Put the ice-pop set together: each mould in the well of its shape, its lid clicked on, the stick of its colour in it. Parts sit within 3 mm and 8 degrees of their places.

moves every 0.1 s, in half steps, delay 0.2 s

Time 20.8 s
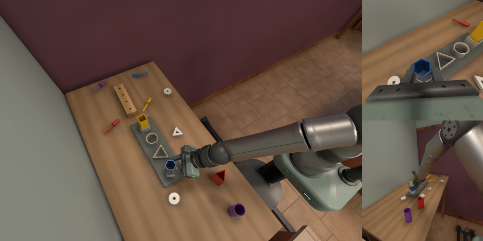C559 R496677302424565497496500600038e609579300

hold
hold
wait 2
R504486499
R512468499e525484509
R518450501e538474516
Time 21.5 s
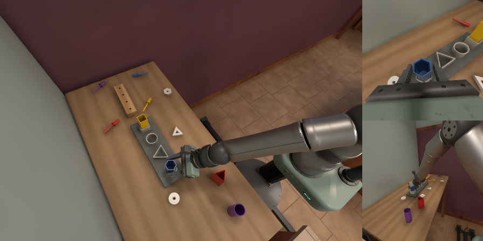C559 R496677302424565497496500600053e609579300

R518442501e542470528
R516452500500498500500
R515466496500496500500
R532478482500486500500
R554486468500474500513
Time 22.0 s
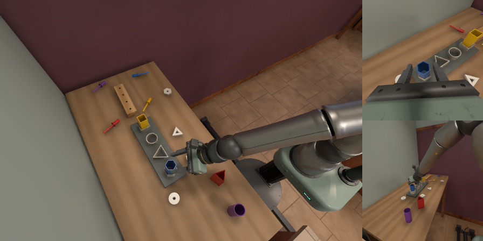C559 R501664302424565496495500600053e618573305

R567492462500466500500
R572498459500464500500
R575498456500464500500
R577500452499462498500
R578504454499462498500
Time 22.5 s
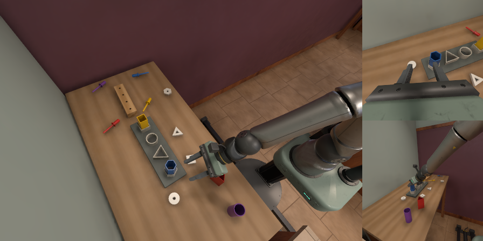C559 R517660293427565477469500595053e628567319

R579504455497462500500
R578502454497462500500
R578502457500462500500
R578502457500462500500
R579502458499462498500
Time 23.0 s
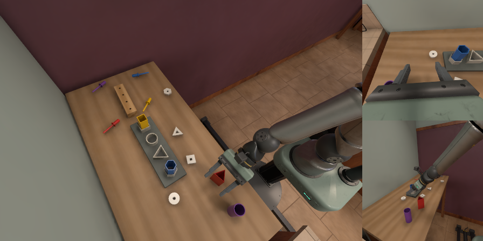C559 R537660282439564454440500580066e640564321

R579508458499464498500
R576514461500464500500
R561530467500470500500
R543544477499480498500
R521540488499490498500
